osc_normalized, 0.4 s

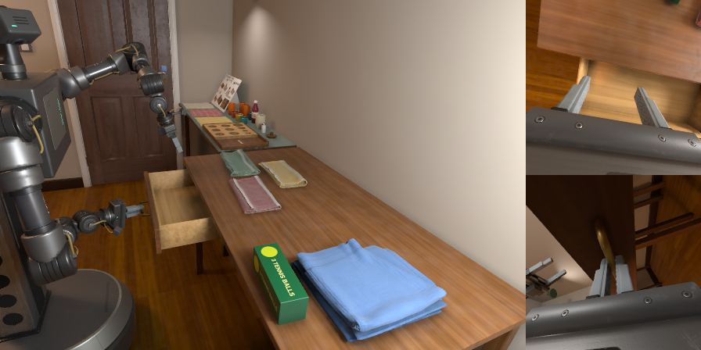R 360 1 676, 89 44 -15, -17 0 -99, 10. L 545 157 884, 34 1 -94, 1 -100 0, 70. Base. Camera 380 -1192 1353, 37 84 -41, 93 -38 6

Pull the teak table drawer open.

[-0.185, -0.007, 0.000, 0.000, 0.000, 0.000, 0.98, 0.000, 0.000, 0.000, 0.000, 0.000, 0.000, -0.27, 0.000, 0.000, 0.000]
